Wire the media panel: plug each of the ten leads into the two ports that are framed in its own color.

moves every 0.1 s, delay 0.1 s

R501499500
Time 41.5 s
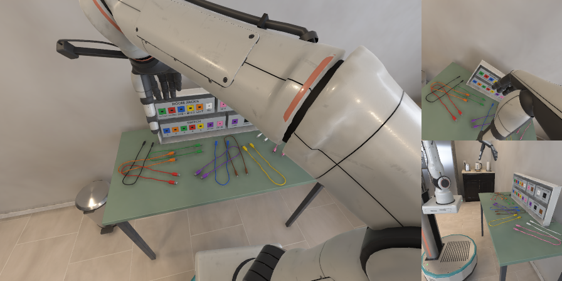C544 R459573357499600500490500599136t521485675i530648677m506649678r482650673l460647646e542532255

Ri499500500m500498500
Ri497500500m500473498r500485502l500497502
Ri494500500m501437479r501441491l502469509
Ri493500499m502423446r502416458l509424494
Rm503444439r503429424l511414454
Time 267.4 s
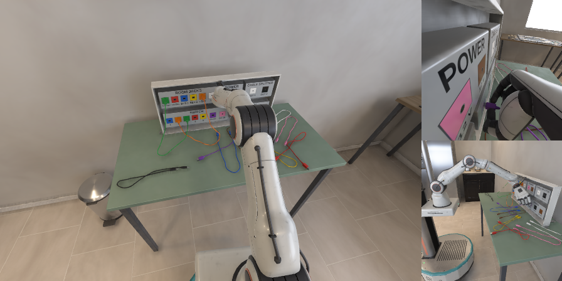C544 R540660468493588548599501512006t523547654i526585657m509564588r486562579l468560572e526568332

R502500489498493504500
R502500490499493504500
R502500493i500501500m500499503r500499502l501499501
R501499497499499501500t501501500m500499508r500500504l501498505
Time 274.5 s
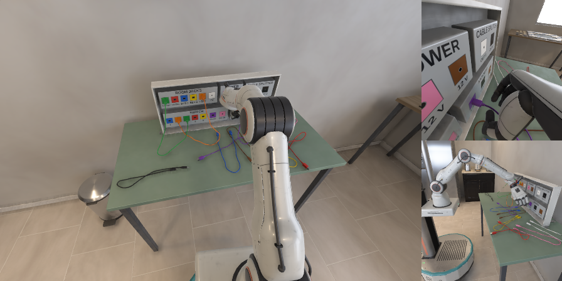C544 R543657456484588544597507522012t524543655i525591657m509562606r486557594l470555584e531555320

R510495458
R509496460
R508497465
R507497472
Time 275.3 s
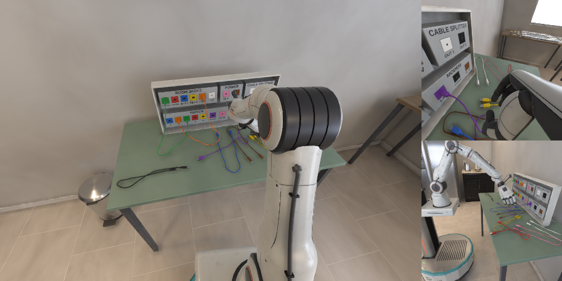C544 R549654432484588544597507522012t524543655i525591657m509562606r486557594l470555584e533543304

R500500499500500500500
hold
R500499499
R501498499
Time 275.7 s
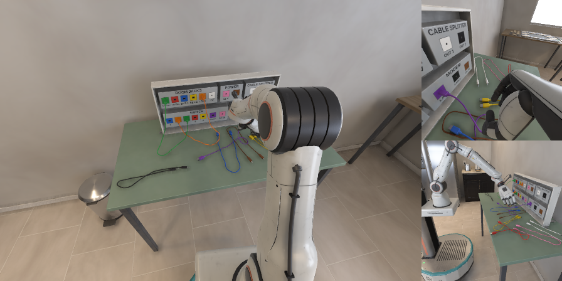C544 R549655432484588544597507522012t524543655i525591657m509562606r486557594l470555584e533543304

R502497495497496499500
R504495490494492498500
R506492486493489497500
R506491482491487497500
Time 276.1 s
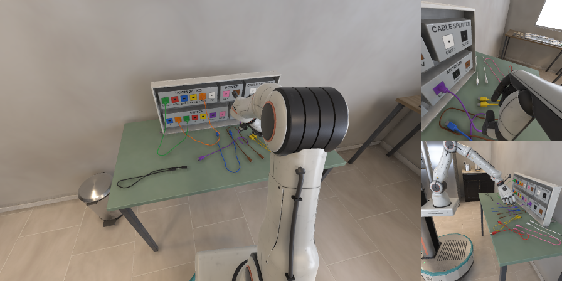C544 R550653428483592536595506532012t524543655i525591657m509562606r486557594l470555584e534541300

R506492480491485496500
R507491479491484496500
R507491478492483496500
R507490477493483495500
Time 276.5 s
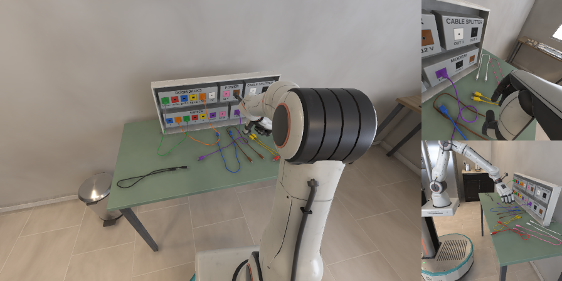C544 R553650418482596520585505553012t524543655i525591657m509562606r486557594l470555584e536538293

R507490476494483495500
R507491476495483496500
R507491474496482497500
R507490474498482497500
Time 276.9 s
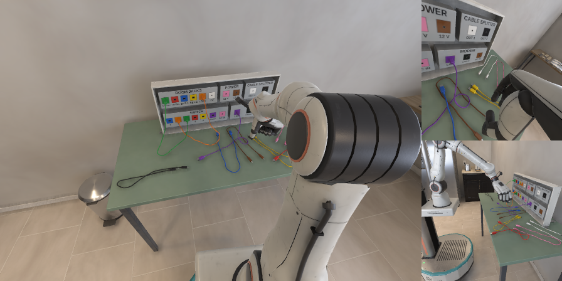C544 R556646407485599508568504573012t524543655i525591657m509562606r486557594l470555584e538534282

R507490475499483498500
R507492475499483499500
R507493477500484501500
R506493479501486502500
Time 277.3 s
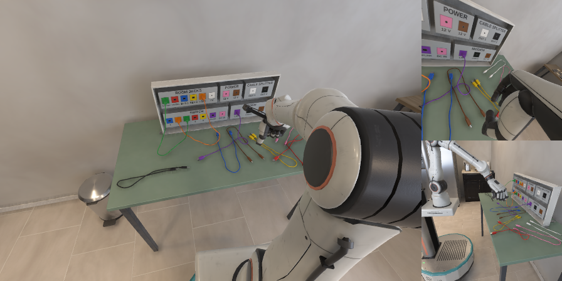C544 R559643397486599504548503588012t524543655i525591657m509562606r486557594l470555584e538532272

R506493480501487502500
R506493481501487502500
R506493482501488503500
R506494482501488504500
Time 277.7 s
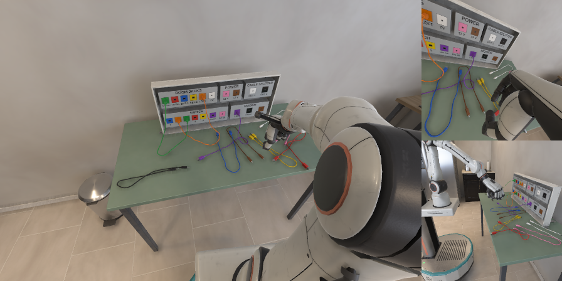C544 R562640388483598504531502595012t524543655i525591657m509562606r486557594l470555584e537532265

R506494481501487505500
R507493480501485506500
R508492479501484508500
R509492478501484509500
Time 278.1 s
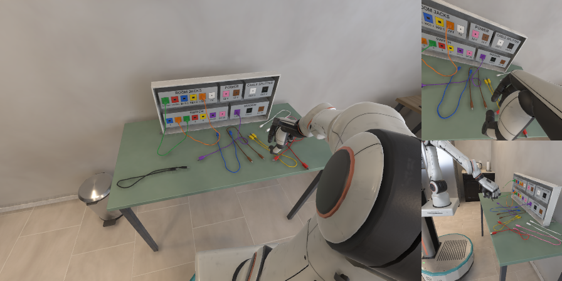C544 R565637380474597501509501600012t524543655i525591657m509562606r486557594l470555584e537532264

R508493478500485510500
R508494480499486511500
R507495482499487510500
R506496486498489509500
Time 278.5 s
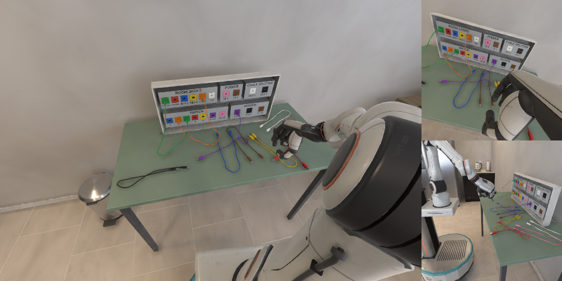C544 R567633371462592496489499599012t524543655i525591657m509562606r486557594l470555584e541532268

R505497488498491507500
R504498490498492506500
R502498492498495505500
hold
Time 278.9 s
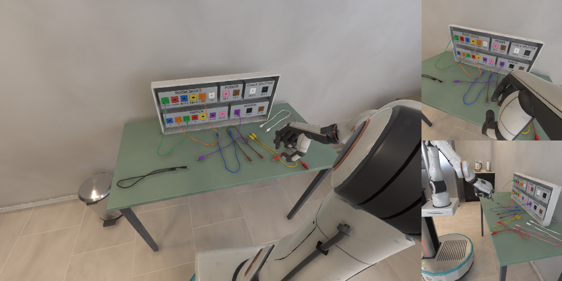C544 R569632366455589490478499598012t524543655i525591657m509562606r486557594l470555584e546533273

R500500499499499501500
hold
hold
R499499499
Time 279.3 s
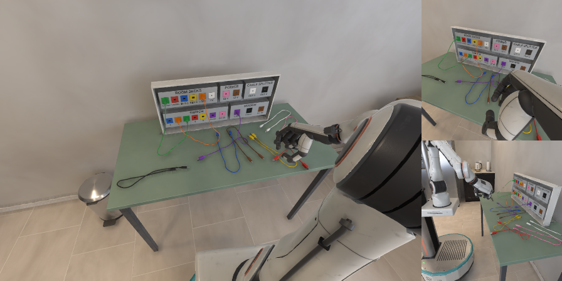C544 R569632366454588489477500597012t524543655i525591657m509562606r486557594l470555584e547533274

B501501500
B504509500
B510521500
B517535500
R497500501 B522545500
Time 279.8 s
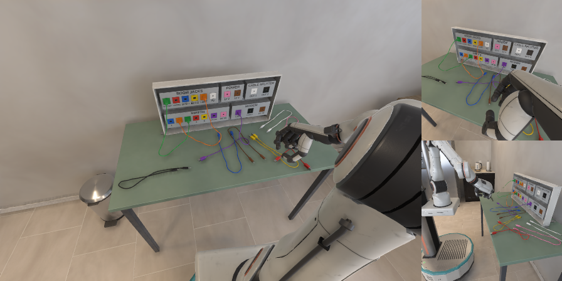C544 R568632366454588490477500597012t524543655i525591657m509562606r486557594l470555584e543533275

B523548500
B522546500
B518538500
B512526500
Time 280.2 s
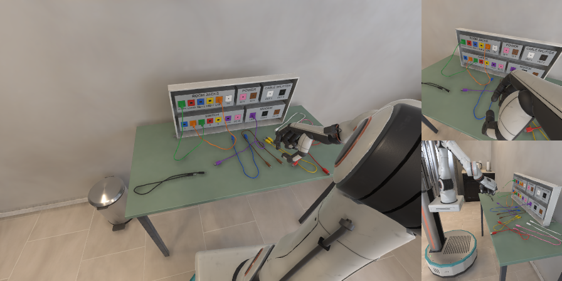C544 R569632366454588489477500597012t524543655i525591657m509562606r486557594l470555584e545533274

B505511500
hold
hold
hold
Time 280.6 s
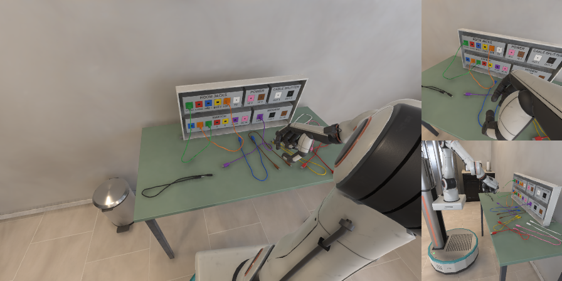C544 R569632366454588489477500597012t524543655i525591657m509562606r486557594l470555584e547533273

hold
hold
R500502499e500503500
R500508499e500509500
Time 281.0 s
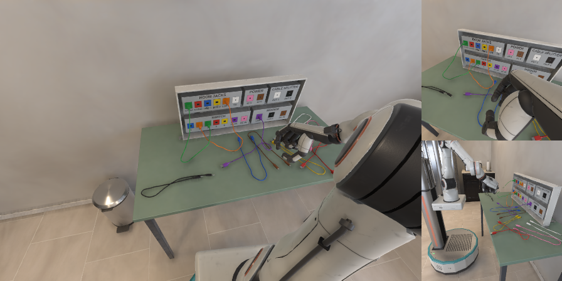C544 R569632366454588489477500597012t524543655i525591657m509562606r486557594l470555584e547534274

R500515500e500516500
R499521500e500520500
R499525500e501522501
R500525499e501521501
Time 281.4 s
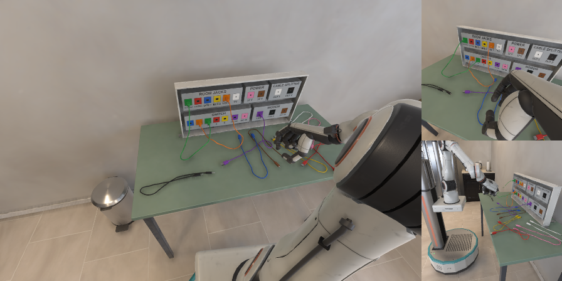C544 R569633366454588489477500597012t524543655i525591657m509562606r486557594l470555584e547535274

R500523499e501521501
R500520499e500521500
R500519500e499520499
R500519500e499520500
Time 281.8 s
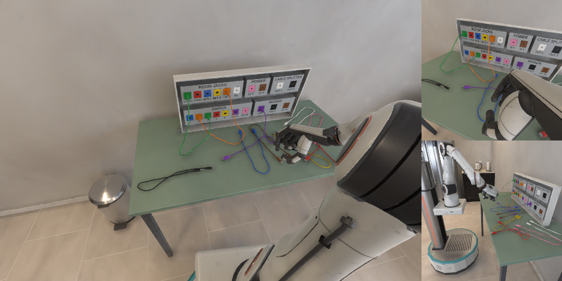C544 R569634366454588489477500597012t524543655i525591657m509562606r486557594l470555584e547535274

R499519500e500520500
R499519499e499520499
R500520499e500520500
R500519499e500520500
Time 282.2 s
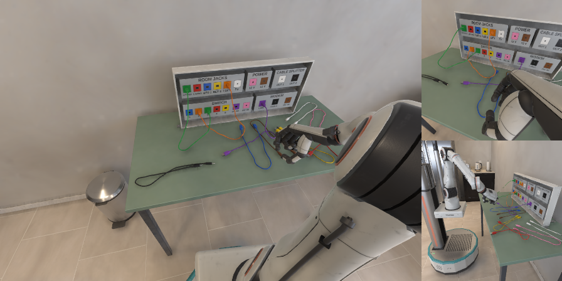C544 R569634366454588489477500597012t524543655i525591657m509562606r486557594l470555584e547535274

R500519500e500520500
R500519500e499520499
R500516500e498520498
R500510499e498516498
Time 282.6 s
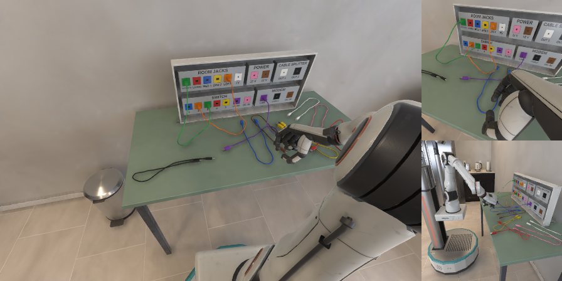C544 R569634366454588489477500597012t524543655i525591657m509562606r486557594l470555584e547534274

Re498507498
hold
hold
hold
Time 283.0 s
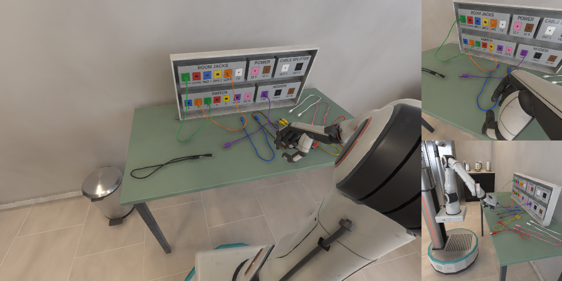C544 R569632366454588489477500597012t524543655i525591657m509562606r486557594l470555584e547533273

hold
R499501500
R499502500
hold
hold
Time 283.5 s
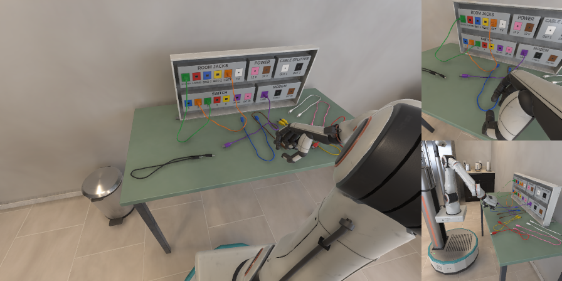C544 R569633366454588489477500597012t524543655i525591657m509562606r486557594l470555584e547533274

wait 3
R500500500
hold
R500500500
hold
hold
R492505500t500502500i500499500
R485510501t501508497i501493497m500500498r500500498l500501499
R481514501t500502500i500498500m499500500r500500501l500501500
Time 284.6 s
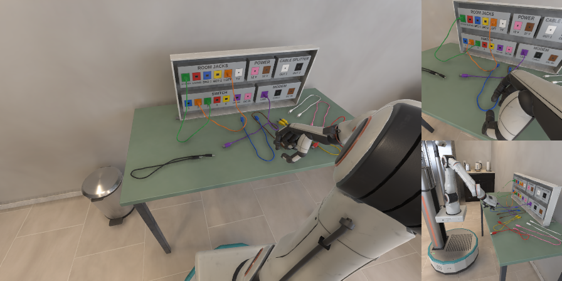C544 R567634367454588489477500597011t524544655i525590657m509562606r486557594l470555584e546533274

R483516502500500499500t501506498i501495498m500500499r500500499l500500499
R489518501t501513495i502488495m500500496r500501497l501500497
R496517500t500500499i500498500m500501500r499500500l501500500
R499516499t499494503i499504503m500500502r500500502l500500502
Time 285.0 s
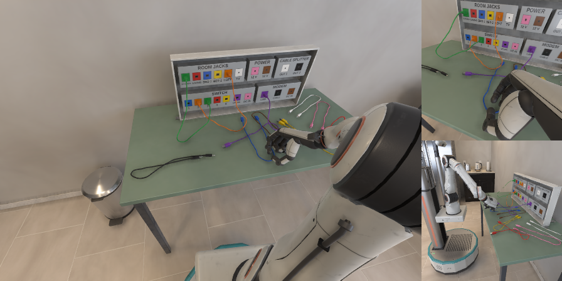C544 R561642367455588488477501597000t525555651i527580653m509562602r486558591l470556582e547534275

R500514500t499490504i498508504
R500508500l500500501
hold
hold
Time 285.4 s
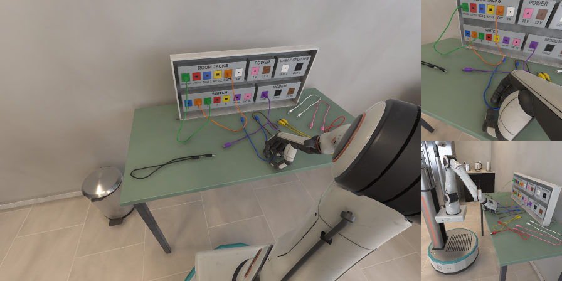C544 R561646367454588489477500597006t525547654i525586656m509562605r486557594l469556585e548534277

Ri499502501
Rt499504501i500499501
Rt499506501i500496501
Rt499505501
Rt499503500i500495500
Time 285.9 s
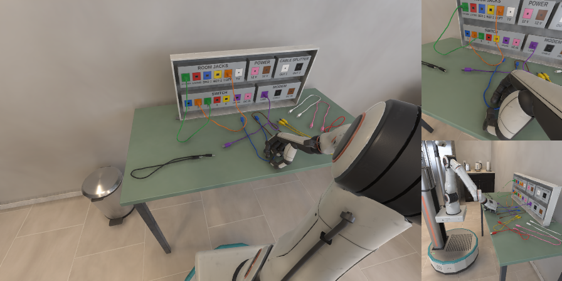C544 R561646368455588489477500597000t525551654i525583657m509561605r486557594l469556585e548534277

Rt499502500i500495500
Rt499502500
Rt499503500i500495500
Rt499503500i500495500
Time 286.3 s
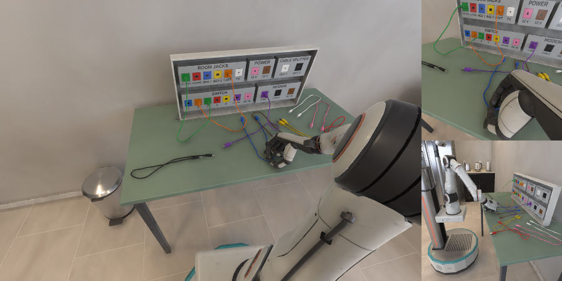C544 R561646367455588489477500597000t525553654i526579657m509561605r486557594l469556585e548534277

Rt499503500
Rt499503500i500497500
Rt499503501i500497500
Rt500503500i501495499
Rt500504500
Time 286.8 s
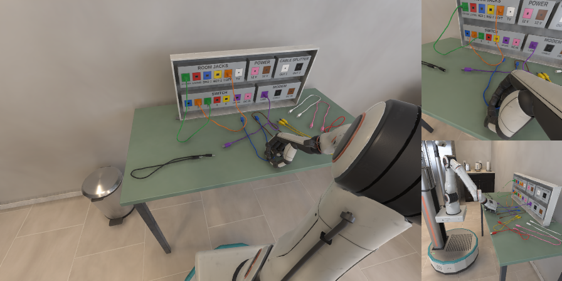C544 R561646367455588489477500597000t525556654i526575657m509561605r486557594l469556585e548534277

R499502499
Rt501511494i502488493m500500498r500500498l501500498
R499502499t503524485i505477483m500500496r500500496l501500496
Rt506533477i508468474m500500495r500500496
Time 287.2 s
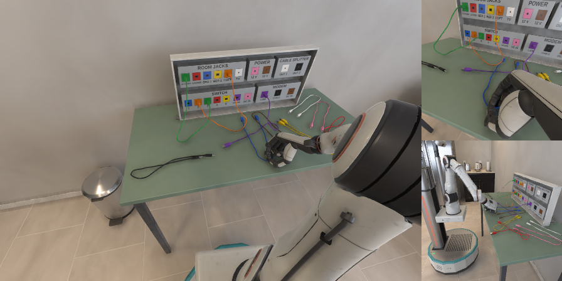C544 R561646367455588489477500597000t525557655i526574657m509561604r486557593l470556584e548534277

Rm500500495r500500496l501501496
R499501498m500500495r500500496l501501496
R500496491t505533477m500500496r500500496
R502490483m500500496r500501496l500501497
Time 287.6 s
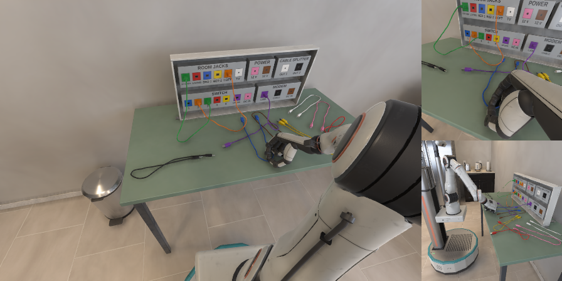C544 R561646367455588489477500597000t525557655i527574657m509562598r486557587l470557578e547534275

R503487477t505532478i507469475m500500496r500501496l500501497
R503488473m500500496r500501496l500501497
R504489471t506533477i508468474m500500496r499501496l500501497
R504491470i508468473m500501497l500501497
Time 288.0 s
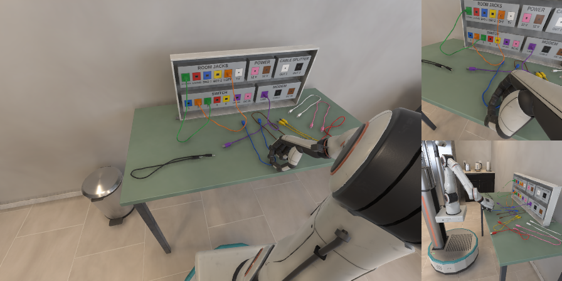C544 R562641357455589490478500597000t525558655i527574657m509562593r486558583l470558575e541532267

R504493470m500501497r499502498l500501498
R504495470m500502498
R504498470r500502499
R504500470r500502499
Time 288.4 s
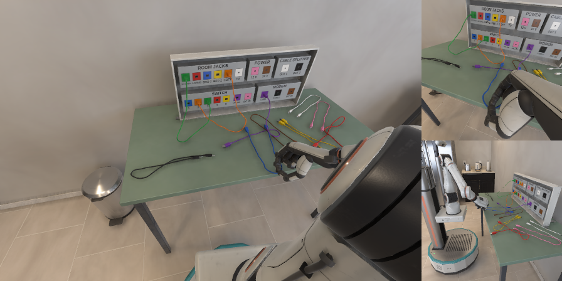C544 R564638344455589490478499598000t525558655i526574657m510563589r486560580l469559572e536532262

R504503470
R505506470
R504508471
R504508473
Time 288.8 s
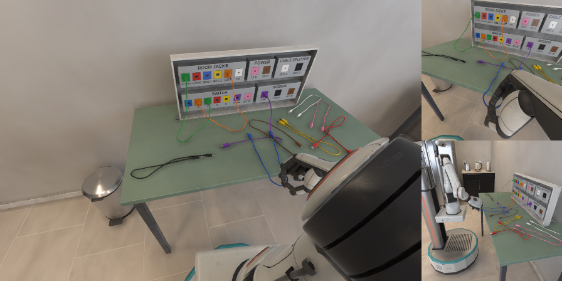C544 R567640331455589490478499597000t525558655i526574657m510564589r486561580l469559572e532532260

R503508476
R503507480
R502504488499499500500
hold
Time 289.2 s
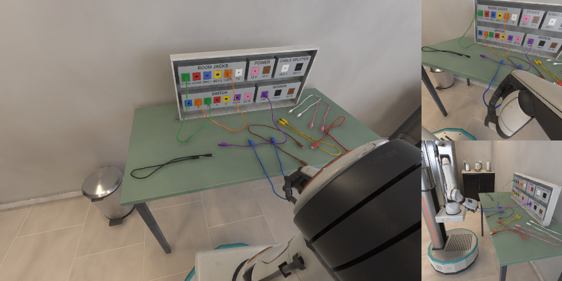C544 R568644321455589490478500597000t525558655i526574657m510564589r486561580l469559572e531532260

Rt505532478i507469475
Rt505528481i507472478m500501498r499501498l500501499
Rt504525484i506475482m500501496r500501497l500501497
Rt503521487i505479485r500501497
